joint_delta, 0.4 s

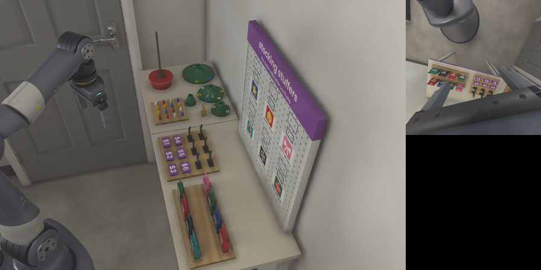R joints -17 5 72 0 103 17, 384 97 457, 0 0 -100, 0 100 0, 110. Torso joints 527. Base. Camera 19 -692 1177, 51 49 -71, 69 -72 0

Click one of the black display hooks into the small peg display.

R501501499500501499500 B535567421
